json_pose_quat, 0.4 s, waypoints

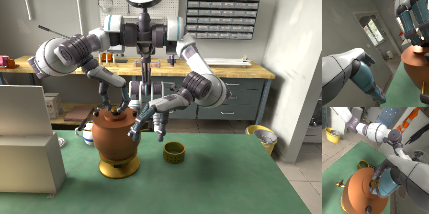R 745 -81 1109, 0 1 -100, 8 100 1, 21, tips 21 36 153, 30 76 154, 6 77 155. L 900 54 1078, 33 -37 -87, -58 64 -50, 116, tips 21 10 153, 30 -127 155, 6 -126 155. Base. Camera 1518 78 1482, -90 2 -43, 1 100 2
{"right": {"position": [0.745, -0.081, 1.109], "rotation": [0.002, 0.041, 0.999, 0.004], "gripper": 0.021, "thumb": [0.021, 0.036, 0.153], "index": [0.030, 0.076, 0.154], "middle": [0.006, 0.077, 0.155]}, "left": {"position": [0.900, 0.054, 1.078], "rotation": [0.089, -0.348, 0.902, -0.241], "gripper": 0.116, "thumb": [0.021, 0.010, 0.153], "index": [0.030, -0.127, 0.155], "middle": [0.006, -0.126, 0.155]}, "base": [0.000, 0.000, 0.000]}

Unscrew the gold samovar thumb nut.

{"right": {"position": [0.745, -0.081, 1.110], "gripper": 0.009, "thumb": [0.021, 0.035, 0.152], "index": [0.030, 0.076, 0.153]}, "left": {"position": [0.899, 0.054, 1.078], "index": [0.030, -0.126, 0.155]}, "base": [0.000, 0.000, 0.001]}
